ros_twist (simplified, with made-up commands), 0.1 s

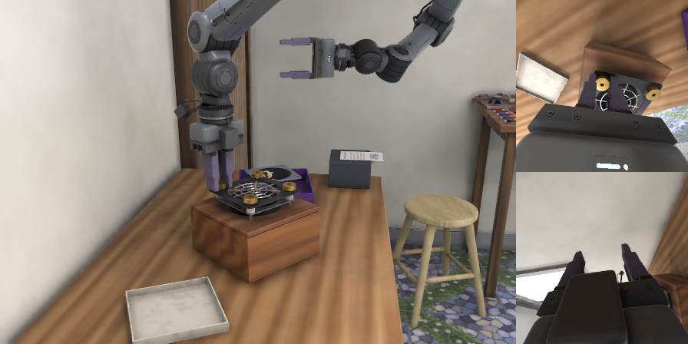R 505 -100 345, 95 33 0, 0 0 -100, 70. L 551 296 153, -1 0 -100, -53 -85 0, 23. Base. Camera 219 1211 508, 25 -91 -33, -97 -26 -2

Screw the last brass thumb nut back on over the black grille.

right_twist: {linear: {x: 0.000, y: 0.000, z: 0.000}, angular: {x: 0.00, y: 0.00, z: 0.00}}
right_gripper: {position: 0.070}
left_twist: {linear: {x: 0.000, y: 0.000, z: 0.000}, angular: {x: 0.03, y: -0.04, z: -2.09}}
left_gripper: {position: 0.000}
cmd_vel: {linear: {x: 0.000, y: 0.000}, angular: {z: 0.00}}
